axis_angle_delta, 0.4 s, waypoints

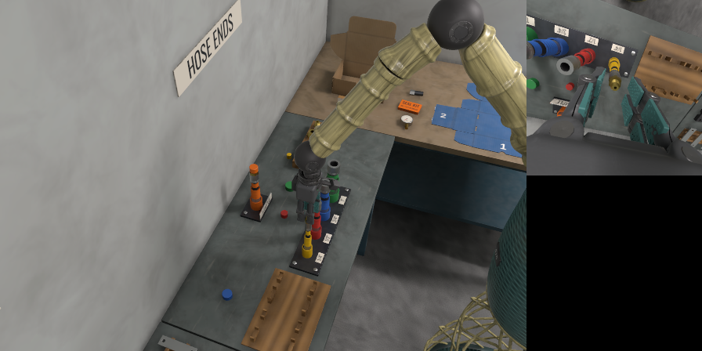R 706 -113 227, -1 1 -100, 15 99 1, 38. Base. Camera 555 838 1388, 20 -66 -72, -97 -25 -4

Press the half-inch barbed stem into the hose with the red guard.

position: 1.8 -14.7 1.9; gripper: 3.7
base: 0.0 0.0 0.0
